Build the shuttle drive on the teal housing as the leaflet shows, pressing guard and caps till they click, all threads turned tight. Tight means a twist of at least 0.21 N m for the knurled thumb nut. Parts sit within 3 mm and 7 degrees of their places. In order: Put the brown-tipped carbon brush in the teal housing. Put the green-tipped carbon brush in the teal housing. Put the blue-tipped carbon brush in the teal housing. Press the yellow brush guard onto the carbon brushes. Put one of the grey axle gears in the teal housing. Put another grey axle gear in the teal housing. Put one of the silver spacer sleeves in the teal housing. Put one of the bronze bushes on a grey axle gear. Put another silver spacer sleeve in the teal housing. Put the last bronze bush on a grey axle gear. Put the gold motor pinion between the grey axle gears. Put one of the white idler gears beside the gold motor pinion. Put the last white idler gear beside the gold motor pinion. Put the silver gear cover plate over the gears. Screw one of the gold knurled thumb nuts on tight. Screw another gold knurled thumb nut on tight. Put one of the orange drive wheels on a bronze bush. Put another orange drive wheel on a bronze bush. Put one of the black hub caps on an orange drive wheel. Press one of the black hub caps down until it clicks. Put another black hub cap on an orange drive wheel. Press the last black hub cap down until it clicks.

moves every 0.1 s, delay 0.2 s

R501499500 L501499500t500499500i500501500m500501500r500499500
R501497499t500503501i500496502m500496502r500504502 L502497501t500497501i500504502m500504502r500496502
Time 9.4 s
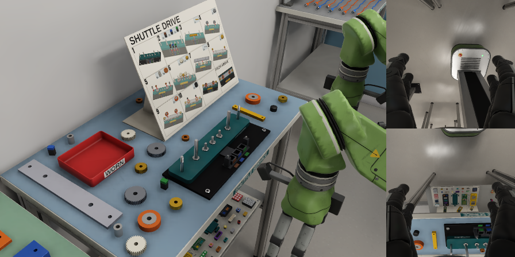C537 R594641434500600500443500418126t518426647i518574647m482574647r482426647e663594403 L552641350500600500556500583126t518574647i518426647m482426647r482574647e618599317

R502494497t500510503i500485504m500485504r500515504 L503493502499500499500t500491503i500513504m500513504r500487504
R504493494t500504500i500497500m500497500r500503500 L504491503498500498500t500497500i500503500m500503500r500497500
R505494493t500511503i500484504m500484504r500516504e502500498 L506493504497500497500t500489503i500517504m500517504r500483504e496486503
R505495493t500497498i500505497m500505497r500495497 L508497506497500496500t500503498i500495497m500495497r500505497
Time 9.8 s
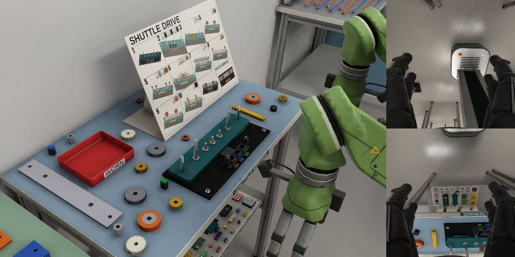C537 R594639433500600500443500418117t518432649i518565649m482565649r482435649e663594403 L552639351501600499556500583119t518568648i518433649m482433649r482567649e618598317

R505495493t500500498i500502497m500502497r500498497 L508498507498499496500t500500499i500497499m500497499r500503499
R505497493t500499497 L507499507498500496500t500493501i500510501m500510501r500490501
R505497493t500504499i500500498m500500498r500500498 L506499507498500496500t500499499i500498498m500498498r500502498
R505498493t500505500i500496500m500496500r500504500 L505499508498501497500t500497499i500498498m500498498r500502498
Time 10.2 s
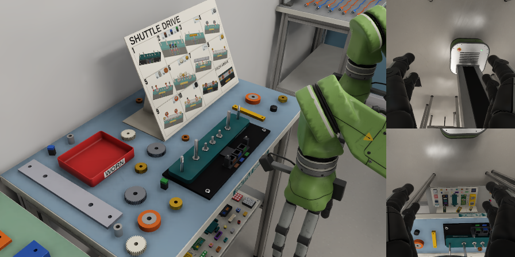C537 R596638430500600500443500418116t518434647i518565648m482565648r482435648e665594402 L555638353506600495556500583117t518567648i518434648m482434648r482566648e616593319

R505498493t500504500i500495500m500495500r500505500 L504498509498502498500t500499498i500496497m500496497r500504497
R505498493t500504500i500495500m500495500r500505500 L504498509499501498500t500497499i500501499m500501499r500499499
R505498492i500495500m500495500r500505500 L506497509t500497499i500503499m500503499r500497499
R505498492i500495500m500495500r500505500 L507495508500499499500t500496500i500504500m500504500r500496500
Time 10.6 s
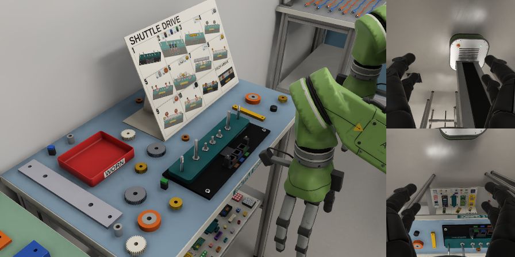C537 R597637428500600500443500418106t518439647i518561647m482561647r482439647e667593401 L556638357510599492558501582109t518561647i518436647m482436647r482564647e614590320

R505499492t500502500i500495500m500495500r500505500 L509494506500498499500i500504500m500504500r500496500
R505499493t500502500i500495500m500495500r500505500 L509494505500498500500t500493500i500505500m500505500r500495500
R505499493t500504500i500495500m500495500r500505500 L510494505500497500500t500499500i500505500m500505500r500495500
R506499493t500508500i500495500m500495500r500505500 L510494505500497500500t500495500i500509500m500509500r500491500
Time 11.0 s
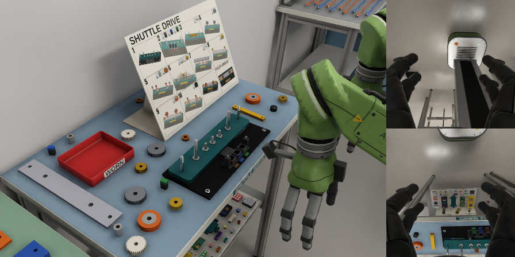C537 R599636425500600500443500418097t518442647i518555647m482555647r482445647e669593400 L559636360512599492556500583100t518557647i518441647m482441647r482559647e614588321

R505499493t500504500i500495500m500495500r500505500 L510494505t500494500i500505500m500505500r500495500
R505499493t500507500i500495500m500495500r500505500 L510494504501499501500t500492500i500505500m500505500r500495500
R505499493t500502500i500495500m500495500r500505500 L510493504502499502500t500494500i500505500m500505500r500495500
R505499492t500507500i500495500m500495500r500505500 L510494504502499503500t500494500
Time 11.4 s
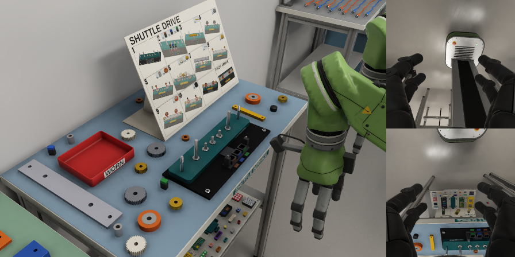C537 R601636422500600500443500418085t518448647i518550647m482550647r482450647e671593399 L563634362512599492553500585086t518550647i518448647m482448647r482552647e615586321

R505499492t500502500i500495500m500495500r500505500 L510493503502500503500i500505500m500505500r500495500
R505500492t500507500i500495500m500495500r500505500 L510494503502501503500t500495500i500505500m500505500r500495500
R505500493t500502500i500495500m500495500r500505500 L510494503502502503500t500501500i500505500m500505500r500495500
R505501493t500507500i500495500m500495500r500505500 L510496503503503504500t500496500i500505500m500505500r500495500
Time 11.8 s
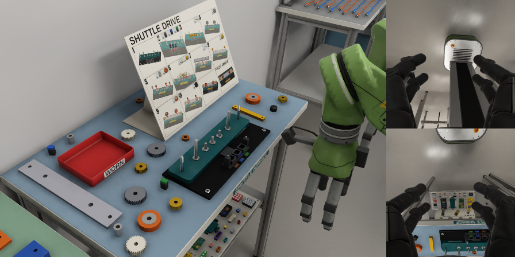C537 R603636419500600500443500418074t518454647i518544647m482544647r482456647e674594398 L566631364508600495553500585073t518543647i518454647m482454647r482546647e618585318

R505502493i500495500m500495500r500505500 L510496503503502504500t500496500i500505500m500505500r500495500
R504504493t500505500i500495500m500495500r500505500e506500498 L509499502503502503500i500505500m500505500r500495500
R503505495e505500499 L506502502502501503500t500496500i500505500m500505500r500495500
R503505497t500512498i500483497m500483497r500517497 L504504500501501502500t500494499i500508499m500508499r500492499
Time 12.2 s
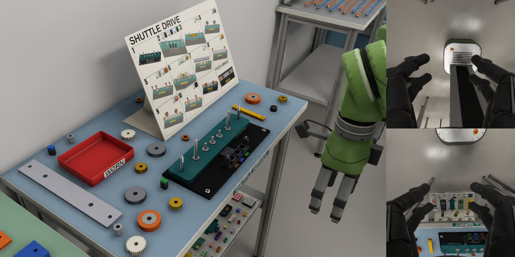C537 R604637417500600500443500418061t518461647i518538647m482538647r482462647e676594397 L570629366502600499555500583063t518539647i518460647m482460647r482540647e622587315

Rt500502500i500499500m500499500r500501500 L502502500t500482497i500524495m500524495r500476495
Lt500495499i500507499m500507499r500493499
Lt500505501i500494501m500494501r500506501
hold
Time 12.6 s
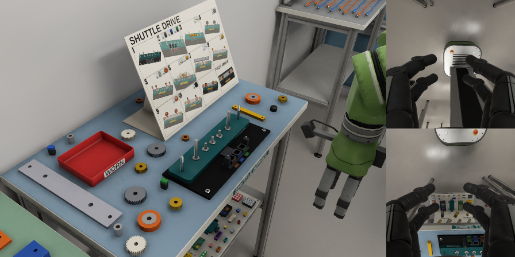C537 R605638416500600500443500418047t518467646i518530646m482530646r482470646e677594397 L571631366500600500556500583035t518527645i518475644m482475644r482525644e624589314

hold
hold
B505500500
B512499500
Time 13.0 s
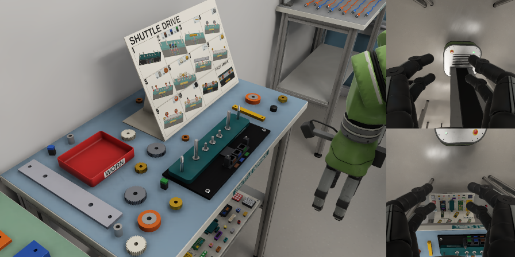C537 R605638416500600500443500418055t518464647i518535647m482535647r482465647e677594397 L571631366500600500556500583054t518535647i518465646m482465646r482535646e624589314

B521498500
B530498500
B538497501
B545497501
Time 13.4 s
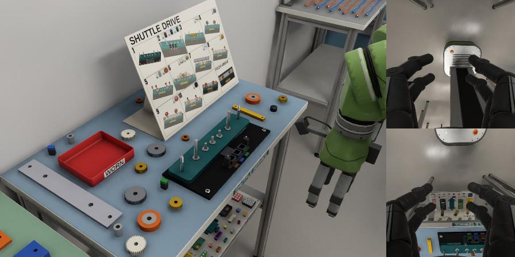C537 R602638418500600501443500418055t518464647i518535647m482535647r482465647e674594400 L568630369499600500556500583055t518535647i518465646m482465646r482535646e620589316

B550496501
B555496500
B559496501
B562496501
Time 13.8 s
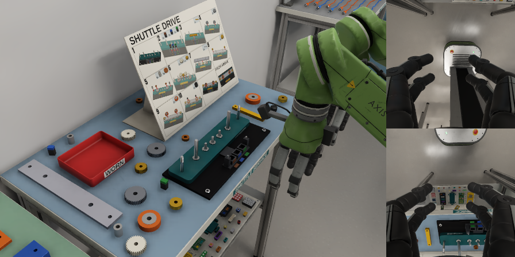C537 R586638431500600500443500418055t518464647i518535647m482535647r482465647e660594411 L552631381500600500556500583055t518535647i518465646m482465646r482535646e607589327

B563495501
R499500500 B564495500
B563495501
B560496501
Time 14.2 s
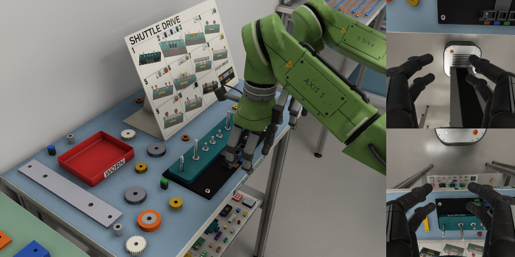C537 R566638446500600500444500417055t518464647i518535647m482535647r482465647e641594426 L532631396500600500556500583055t518535647i518465646m482465646r482535646e587589342

B556496501
B552497500
B547497500
B540497500
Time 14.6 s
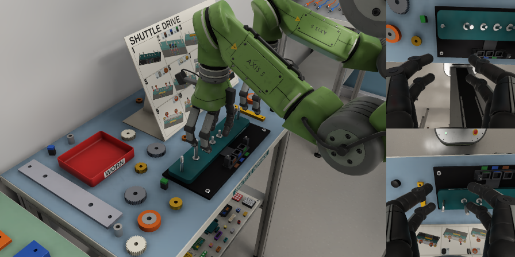C537 R546638462500600500444500417055t518464647i518535647m482535647r482465647e621594441 L512631412500600500556500583055t518535647i518465646m482465646r482535646e568589358

B532497501
B524498501
B516499500
hold
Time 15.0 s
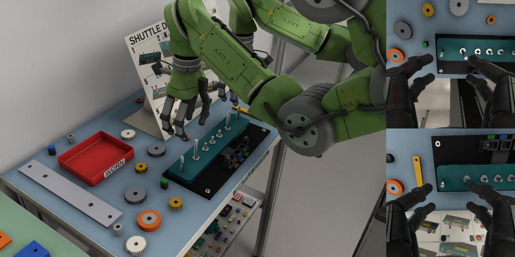C537 R534638471500600500444500417055t518464647i518535647m482535647r482465647e608594452 L500631421500600500556500583055t518535647i518465646m482465646r482535646e555589368

hold
hold
R504495504499499499500 B500500500
R506494513498499497500
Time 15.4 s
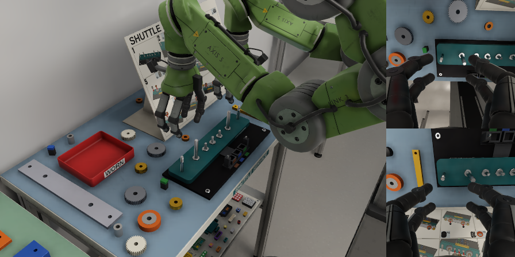C537 R532638472500600500444500417055t518464647i518535647m482535647r482465647e605594454 L498631423500600500556500583055t518535647i518465646m482465646r482535646e552589370

R512498529496498494500
R518504543494499490500
R519504555493504490500
R519501561493509491500
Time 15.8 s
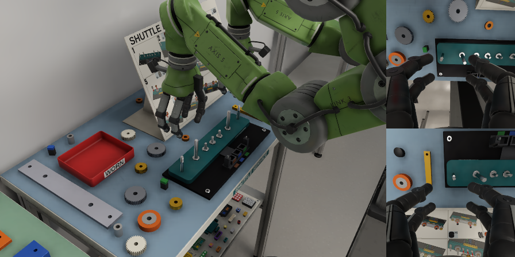C537 R536637480506600496445500416055t518464647i518535647m482535647r482465647e603591455 L498631423500600500556500583055t518535647i518465646m482465646r482535646e551589371

R527500562495506492500
R536501556496498493500
R546504548498489494500e499495514
R553504541499483496500e507503506
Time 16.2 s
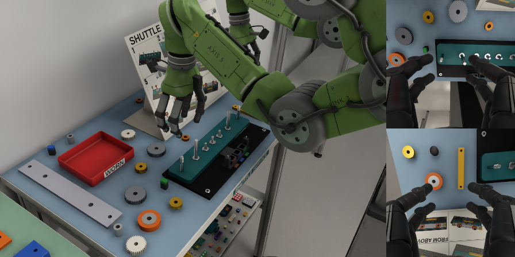C537 R545638504518597485440499420055t518464647i518535647m482535647r482465647e593585463 L498631423500600500556500583055t518535647i518465646m482465646r482535646e551589371

R557502538501484500500
R558498537504490504500
R555494536507499509500
R550491534508506512500
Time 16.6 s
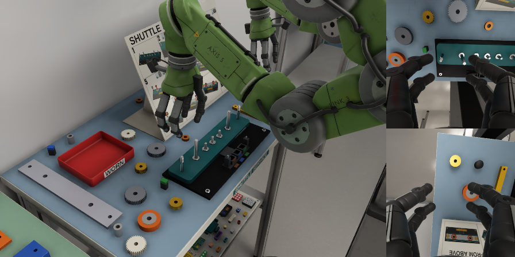C537 R566639522522597488456499410055t518464647i518535647m482535647r482465647e595584467 L498631423500600500556500583055t518535647i518465646m482465646r482535646e551589371

R541491529509510512500
R531493523508510511500
R520499515506507507500
R511503508504504504500
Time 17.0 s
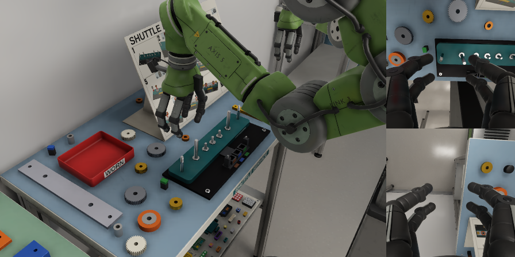C537 R584636536505600496448500414055t518464647i518535647m482535647r482465647e601587465 L498631423500600500556500583055t518535647i518465646m482465646r482535646e551589371

R505503503502502501500
hold
hold
hold
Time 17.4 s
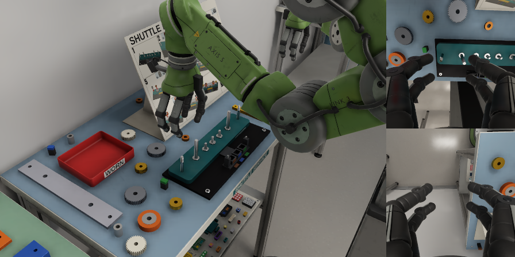C537 R588637539500600500444500417055t518464647i518535647m482535647r482465647e603590465 L498631423500600500556500583055t518535647i518465646m482465646r482535646e551589371

hold
hold
R500499498
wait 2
R501500499
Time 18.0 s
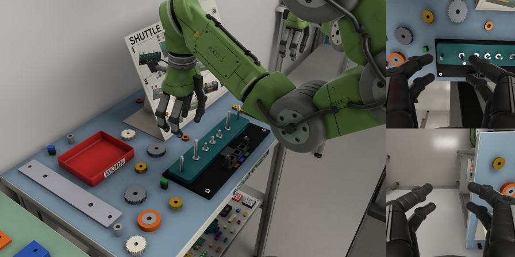C537 R588637539500600500444500417055t518464647i518535647m482535647r482465647e603590465 L498631423500600500556500583055t518535647i518465646m482465646r482535646e551589371

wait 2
R502499501501500499500
R506498505503500497500
R511495512506500494500
R517492519509499491500e499498502
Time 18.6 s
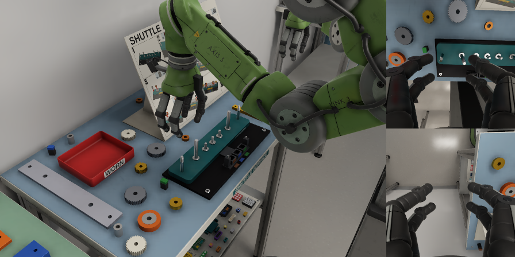C537 R588637539500600501444501417055t518464647i518535647m482535647r482465647e603590465 L498631423500600500556500583055t518535647i518465646m482465646r482535646e551589371

R522488526513498487500e499497502
R527482533516498484500
R530474539520498481500
R532464545523497478500e498501505
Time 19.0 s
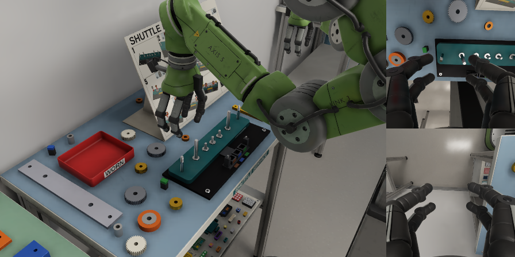C537 R595634547512598513446517418055t518464647i518535647m482535647r482465647e602589466 L498631423500600500556500583055t518535647i518465646m482465646r482535646e551589371

R531453548526496476500e497499505
R528439550529495474500e497499505
R523426549531494473500e496501505
R516413547533493471500e496502507 Le500500500
